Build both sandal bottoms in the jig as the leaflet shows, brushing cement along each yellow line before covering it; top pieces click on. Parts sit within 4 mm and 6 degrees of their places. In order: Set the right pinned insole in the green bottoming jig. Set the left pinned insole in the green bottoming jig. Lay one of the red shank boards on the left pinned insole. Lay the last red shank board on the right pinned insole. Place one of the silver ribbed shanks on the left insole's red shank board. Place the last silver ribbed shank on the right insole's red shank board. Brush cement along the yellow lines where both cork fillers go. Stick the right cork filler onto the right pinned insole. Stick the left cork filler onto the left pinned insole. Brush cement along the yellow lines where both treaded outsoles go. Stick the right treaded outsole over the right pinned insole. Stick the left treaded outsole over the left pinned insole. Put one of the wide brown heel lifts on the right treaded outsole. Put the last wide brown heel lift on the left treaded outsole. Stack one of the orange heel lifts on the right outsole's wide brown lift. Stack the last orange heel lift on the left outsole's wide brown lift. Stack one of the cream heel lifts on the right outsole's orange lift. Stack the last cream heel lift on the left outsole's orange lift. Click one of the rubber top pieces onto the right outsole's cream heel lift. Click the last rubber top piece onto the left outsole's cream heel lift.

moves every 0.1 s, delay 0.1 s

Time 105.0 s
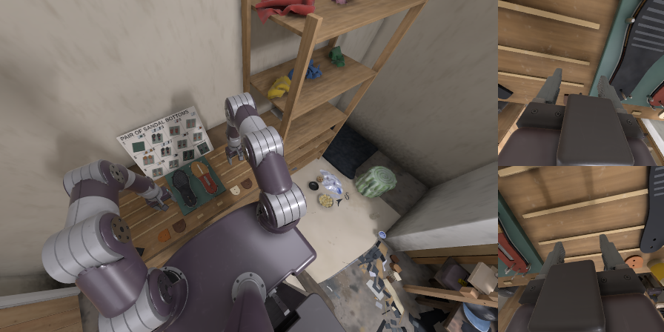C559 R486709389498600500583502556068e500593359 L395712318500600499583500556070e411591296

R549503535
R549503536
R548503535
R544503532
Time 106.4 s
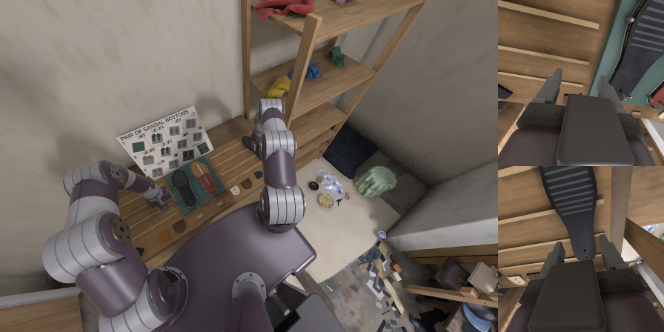C559 R517710410499600500583501556068e521602366 L395712318500600499583500556070e411591296

hold
hold
hold
R501510501
R501518501
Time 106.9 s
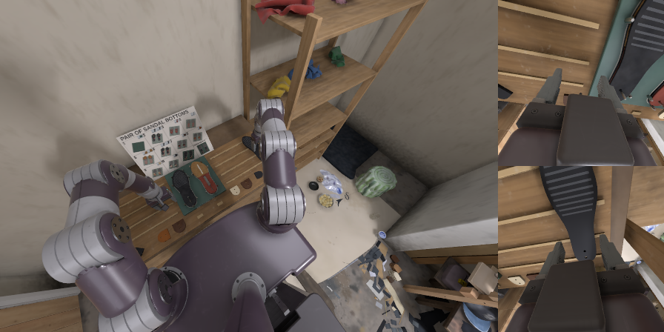C559 R516710410499600500583501556068e521604366 L395712318500600499583500556070e411591296

R501524501500500499500
R501523502
R501520502
R501514501
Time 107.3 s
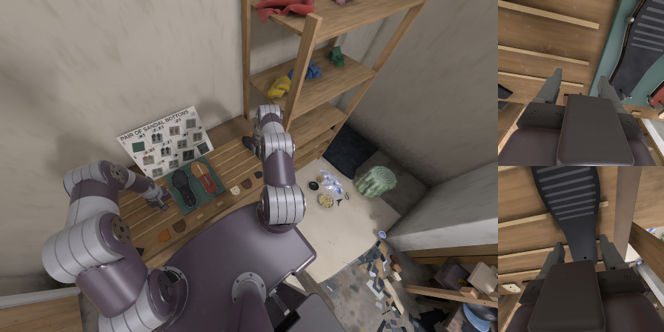C560 R517718410500600500583500556068e520610366 L395712318500600499583500556070e411591296

R501509501
hold
hold
R501502501500500500460
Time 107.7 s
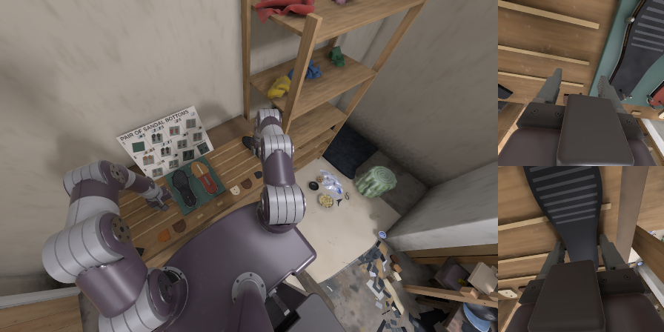C559 R517722410500600500583500556068e520614366 L395712318500600499583500556070e411591296

R501502501500500500460
R500502501500500500460
R500502501500500500490
R501502501500500500490
R501502501500500501490
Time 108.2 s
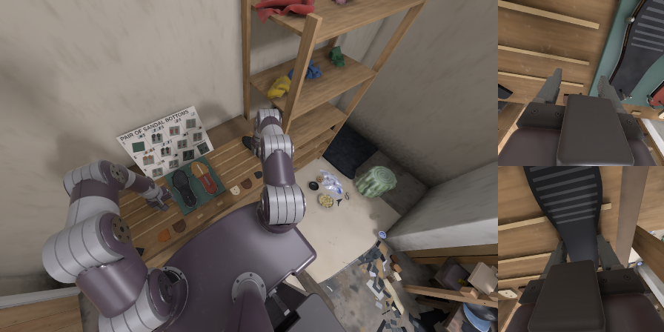C559 R516722410500600500583500556059e520614366 L395712318500600499583500556070e411591296

hold
hold
hold
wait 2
R497492499
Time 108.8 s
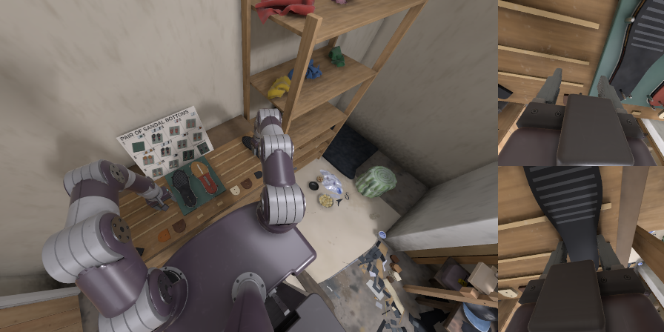C560 R517722410500600500583500556059e520613366 L395712318500600499583500556070e411591296

R492483496
R479483487
R466489476
R458493471
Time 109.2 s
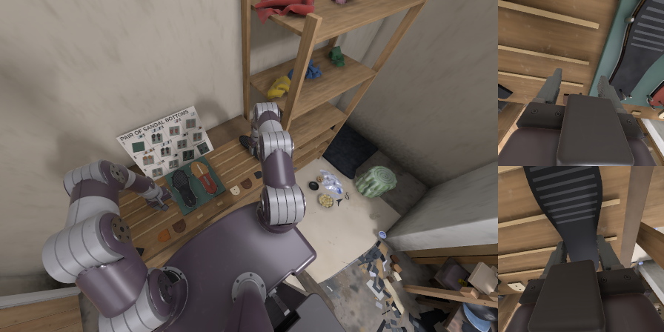C560 R508715404500600500583500556059e514603365 L395712318500600499583500556070e411591296

R457493470
R457494470499499501500
R458494470
R457494470
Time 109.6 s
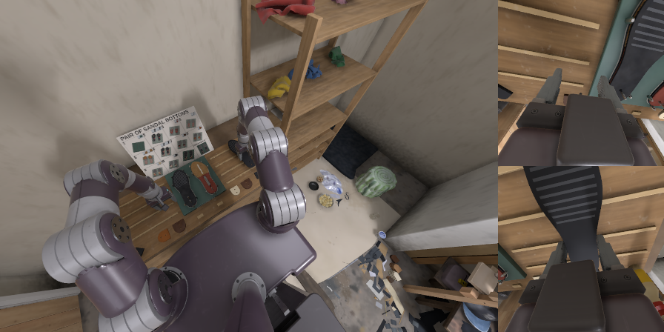C560 R490712391500600500583500556059e502596360 L396712318500600499583500556070e411591296

R457494469
R457494469
R457494470
R457494470
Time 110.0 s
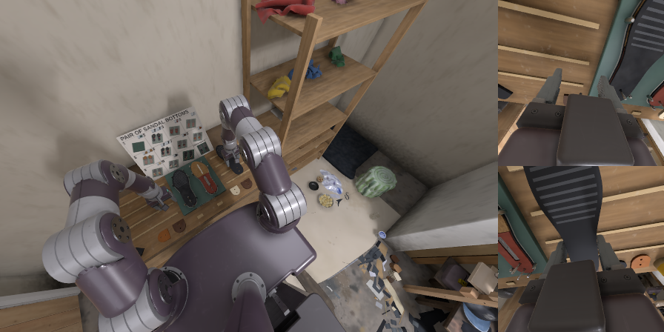C559 R472709379500600500583500556059e489591353 L396712318500600499583500556070e411591296

R458494470
R460494471
R463494474
R471496480
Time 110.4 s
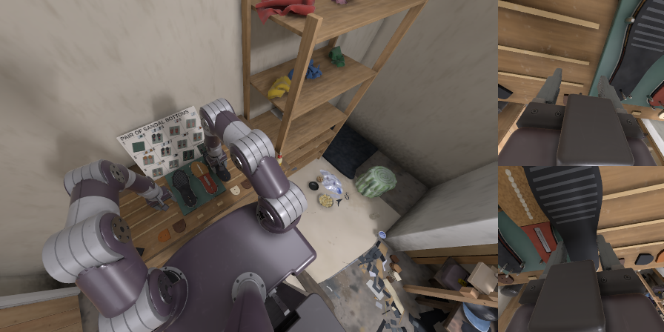C559 R457707368500600500583500556059e480589347 L396712319500600499583500556070e411591296

R480498486
R490499494
hold
hold
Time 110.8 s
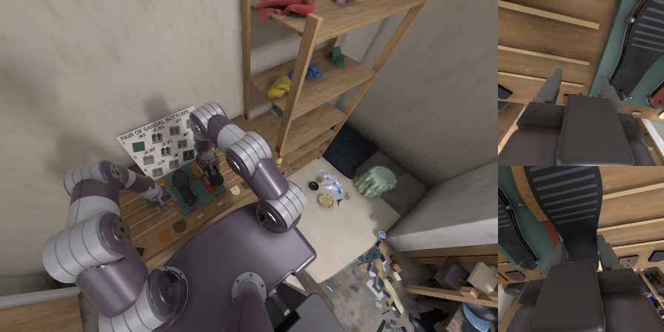C559 R450706363499600500583501556059e474588342 L396712319500600499583500556070e412591296

hold
hold
R501501500
hold
hold
R501500500
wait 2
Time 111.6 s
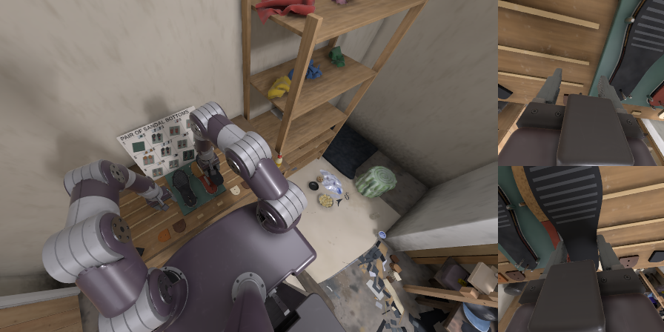C559 R450706363499600500583501556059e474587341 L396712319500600499583500556070e411591296

R492502494
R482502488500501499500
R478502485
R479502486
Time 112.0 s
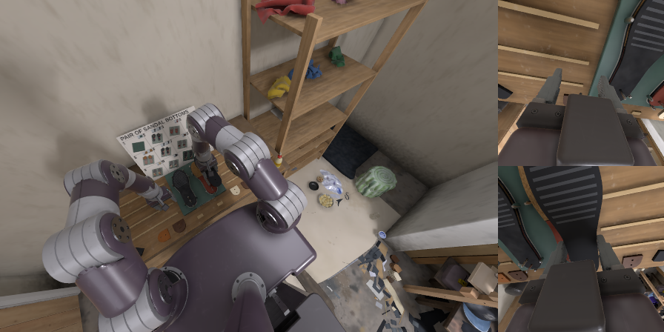C559 R446706360500600500583500556059e471588339 L396712318500600499583500556070e411591296

R486504492
R494506497
R500507499
R501508500
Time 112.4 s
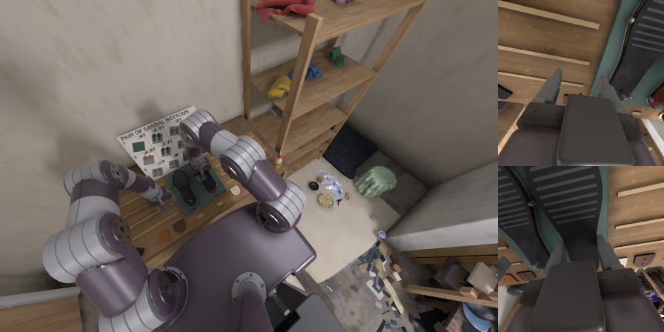C559 R440708356500600500583500555059e467591336 L396712319500600499583500556070e412591296

R501510500
R501513500
R501515500
R501515501
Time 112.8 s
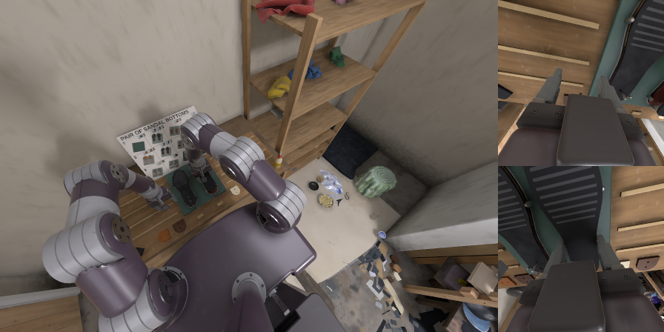C559 R440712356500600500583500555059e466595337 L396712319500600499583500556070e412591296

R502514500
R501512501
R501508500
R501503501501500500510
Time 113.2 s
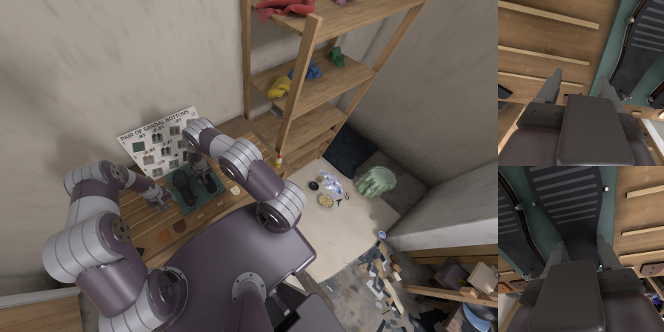C559 R440717356500600500583500555059e466599337 L396712319500600499583500556070e412591296

R501501500500500500509
hold
hold
hold
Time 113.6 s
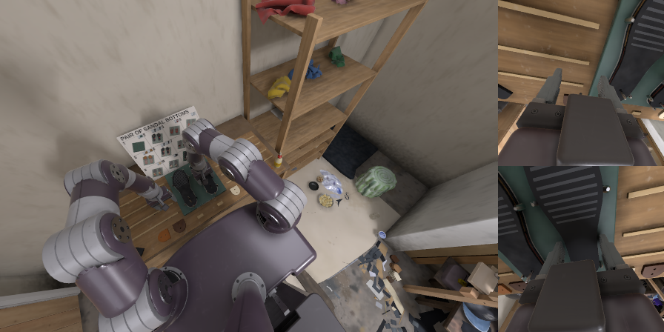C559 R439717356500600500583500555068e466599337 L396712319500600499583500556070e412591296

hold
R505491502
R510483505
R524485513
R538493520500500500503
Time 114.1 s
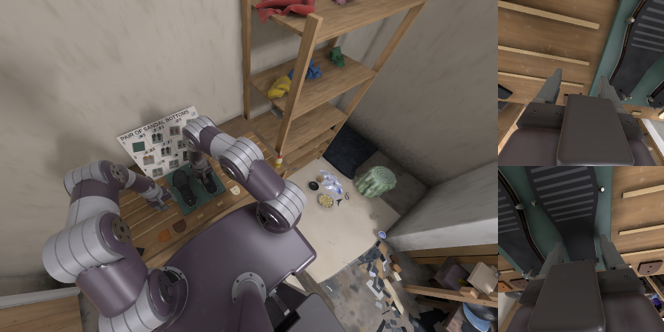C559 R442713358500600500583500556068e469594339 L396712319500600499583500556070e412591296

R546498523
R547500524
R547500524499500500500
R547500524
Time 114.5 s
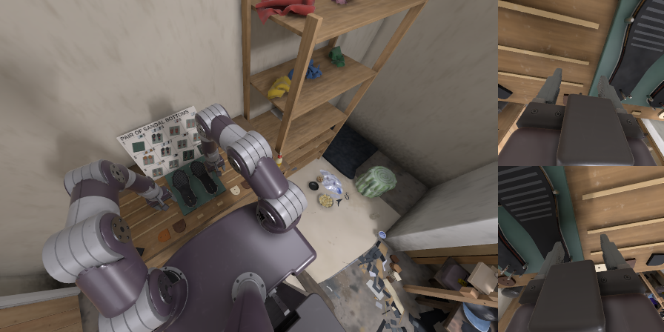C559 R458711365500600500583500556071e477591345 L396712319500600499583500556070e411591296

R544501523500500500500
R540501520
R532501516
R522501511
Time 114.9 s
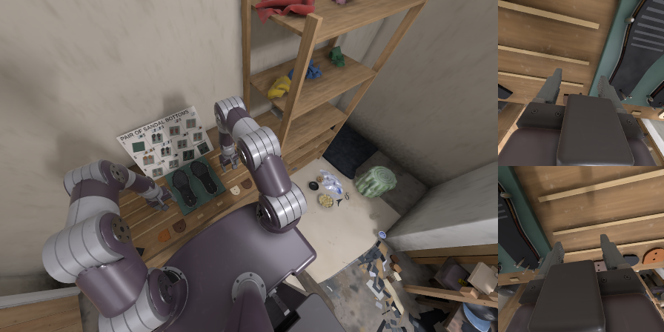C559 R477711375499600500583501556071e492590354 L396712318500600499583500556070e411591296

R511502506
R504502503
hold
hold
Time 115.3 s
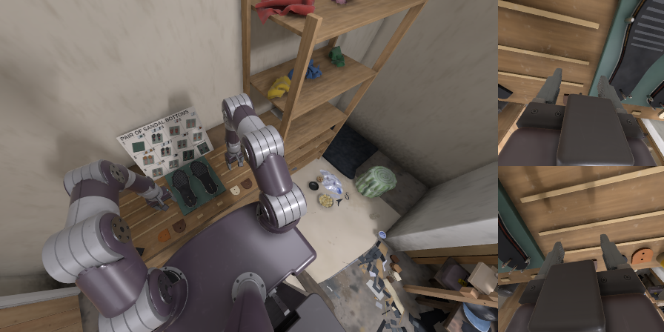C559 R481711377499600500583501556071e494591355 L396712318500600499583500556070e411591296

B499500500
B490500500
B475500500
B460500500
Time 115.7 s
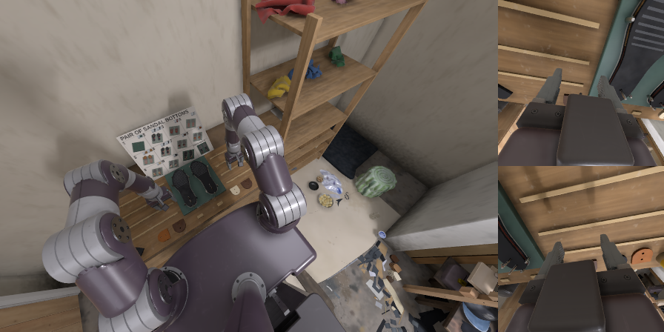C560 R482712376500600499583501556071e496591351 L396713318501600499583500556070e414591292

B451500500
B450500500
B459500500
B475500500
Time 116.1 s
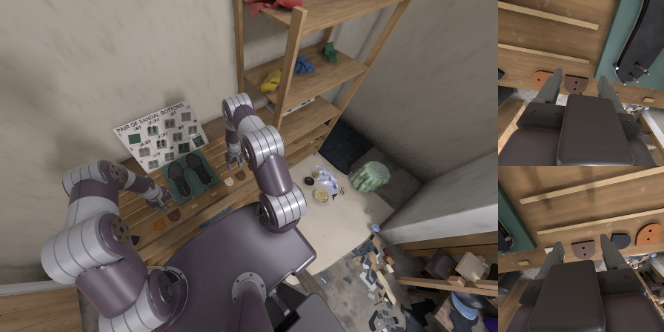C559 R481710377499600500583501556071e494590354 L395712318500600499583500556070e411591295

hold
hold
L499502503
hold
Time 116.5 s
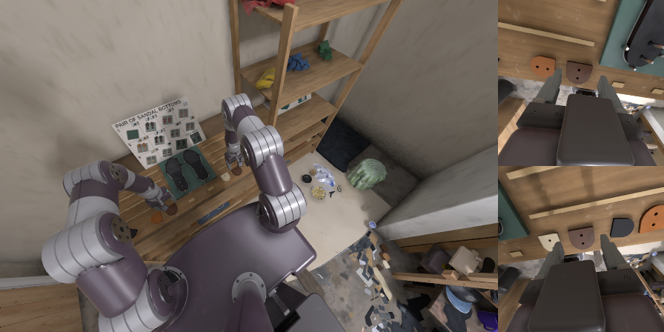C560 R481711376500600500583500556071e494590353 L395713318500600499583500556070e411591294

hold
hold
hold
hold
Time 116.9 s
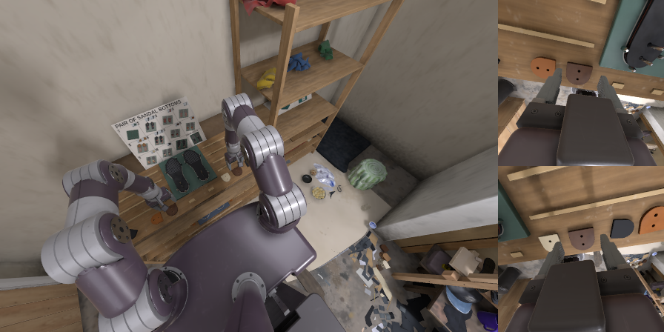C560 R481711376500600500583500556071e493590354 L395712318500600499583500556070e410591295

hold
hold
L502508498
L502517496
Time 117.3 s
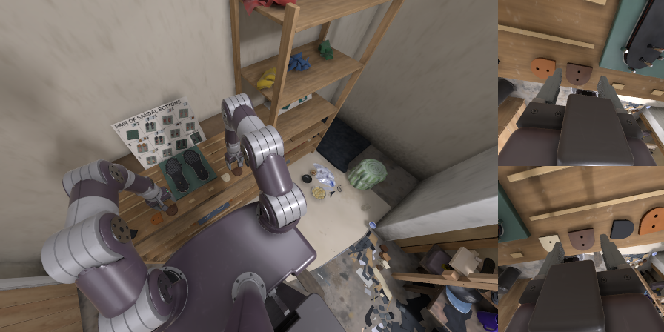C560 R481711376500600500583500556071e494590354 L395712318500600499583500556070e411591294

L501523496
L501522498
L501518498
L502513499
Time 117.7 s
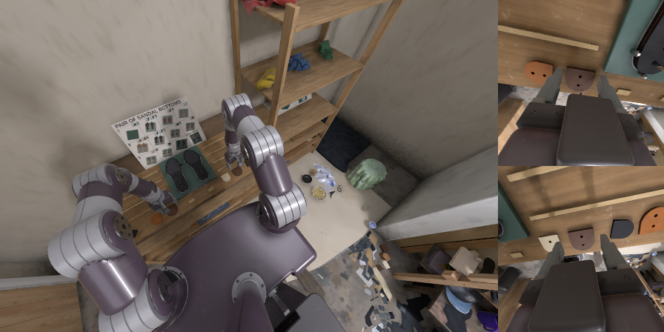C560 R481711376500600500583500556071e494590354 L395720316501600499582500557070e409598296

L502507500
hold
hold
L501500500500500500460
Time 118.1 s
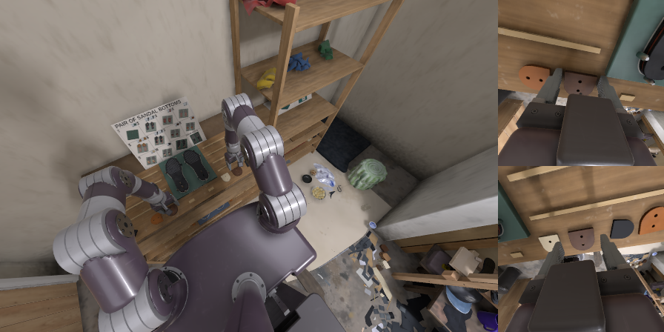C560 R481711376500600500583500556071e494590354 L395724316500600499583500556070e409601296

L501501500500500500460
L501501500500500500460
hold
hold
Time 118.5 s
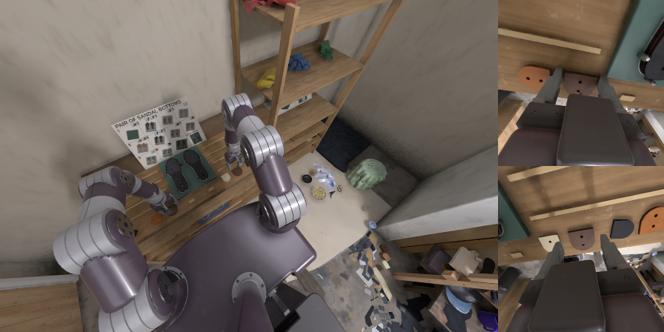C560 R481711376500600500583500556071e494590354 L395724316501600499583500556070e409602296

L502500500500500501460
L502500499500500501490
L501500499500500500490
L501500500500500500490
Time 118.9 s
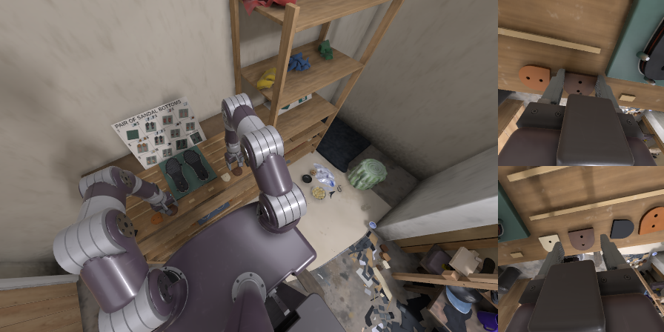C560 R481711376500600500583500556071e494590354 L395724316500600499583500556059e409601296

hold
hold
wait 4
L502500499
hold
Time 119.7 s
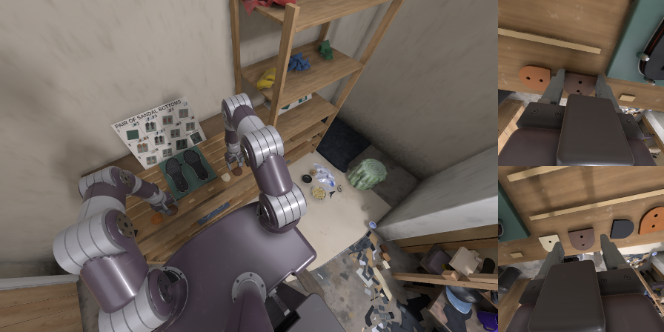C560 R481711376500600500583500556071e494590354 L395724316500600499583500556059e409601296

L502500499
hold
hold
L502490500
L504480501
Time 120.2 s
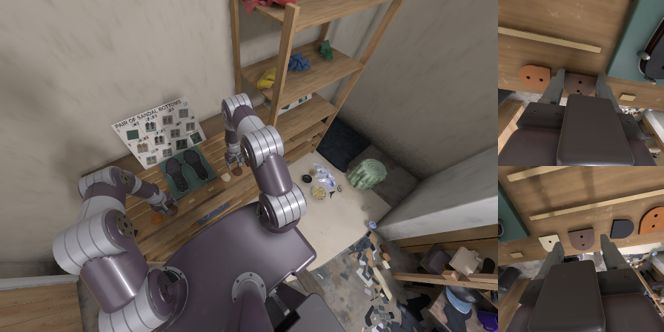C560 R481711376500600500583500556071e494590354 L395724316500600499583500556059e409600296

L512474510
L520475519
L527478527
L531482531
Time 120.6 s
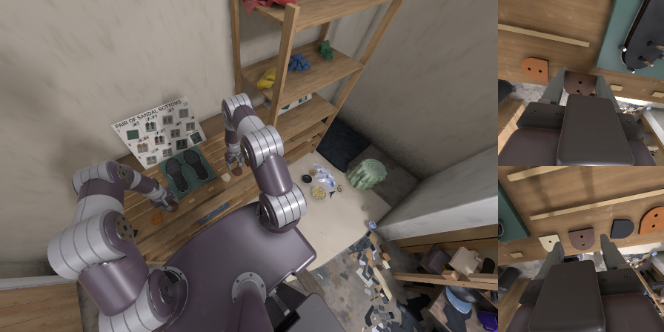C560 R481711376500600500583500556071e494590354 L401713321500600499583501556059e416592298

L530485530
L527487527
L521490521
L514494514
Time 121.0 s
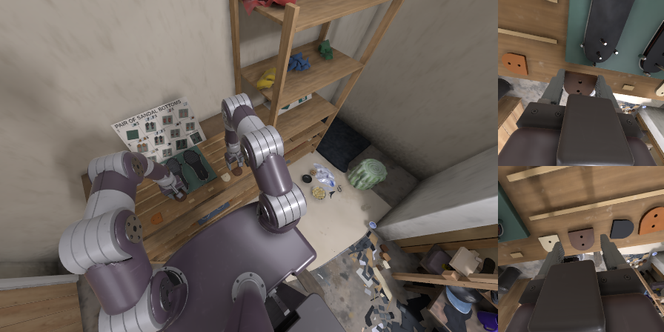C560 R481711376500600500583500556071e493590354 L412707333499600499583501556059e425589301

L507497506
L503500502
L502501500
hold
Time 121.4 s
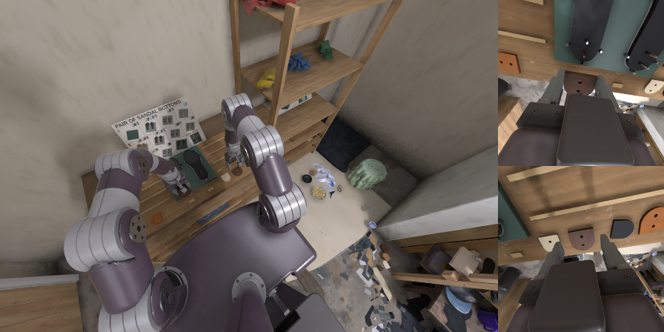C560 R481711376500600500583500556071e493590354 L414706335500600499583501556059e426589302

R502502500 L500500501
R502510500 L494501510
R502519499 L487502520
R502525499 L482503528500500499500
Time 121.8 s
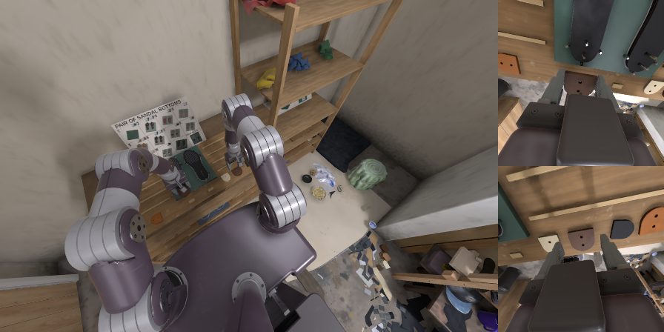C560 R481712376500600500583500556071e493592354 L413706337500600499583501556059e425590303

R502525499501501499500 L481503528
R501520500 L486504520
R501514499 L493505511
R502508500 L498506504
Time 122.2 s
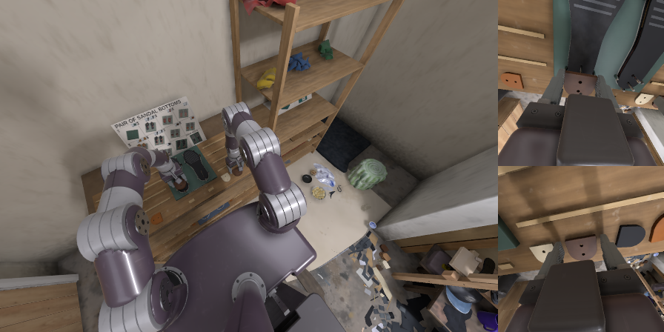C560 R481722376501600500584499555071e492601355 L406707347501600498583500556059e422599305

R502504500500500501460 L501508501
R501501501500500501460 L501511501
R501501500500500500460 L502515500
R501501500500499500490 L501517500
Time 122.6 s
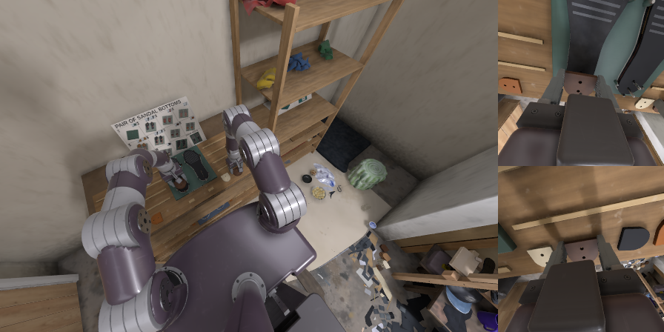C560 R481724376500600500584500555059e492602355 L405711348501600499583500556059e421602306

R501501500500500500490 L501517500
R501501500500500500490 L501511499
L502504500501500500510
L502500499500500500509
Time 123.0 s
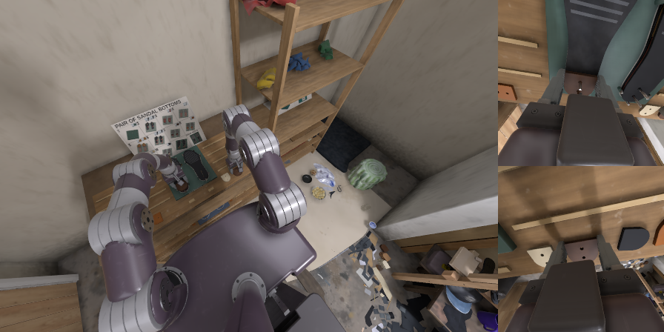C560 R481724376501600500583499555059e492602355 L405717348501600499583500556059e421607306

hold
L501500500
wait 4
R502501500
R502501499
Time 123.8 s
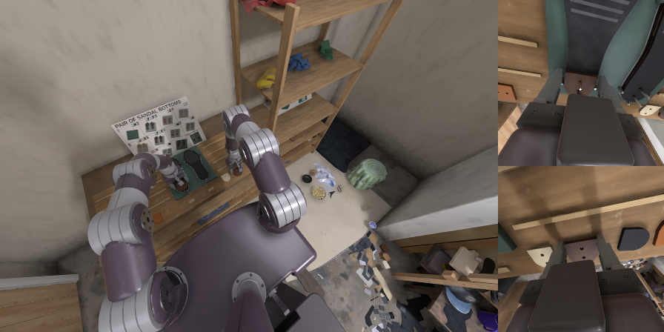C560 R481724376501600500583499555059e492602355 L405716348501600499583500556068e421607306

hold
hold
hold
R499491498 L501487500
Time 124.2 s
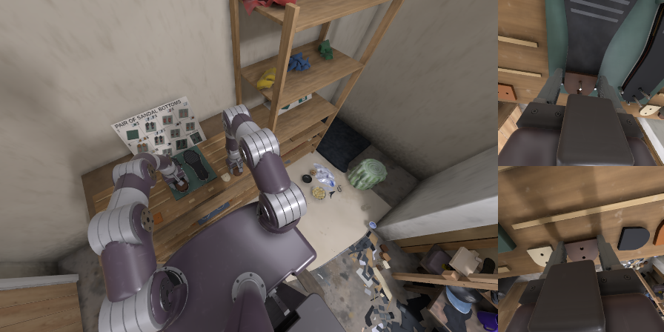C560 R481724376501600500583499555059e492602355 L405716348501600499583500556068e421607306

R493481495 L500475497500502500500
R478479488 L495473487500513501500
R465483480 L490480474500525501496
R457485476 L483492463500536500500
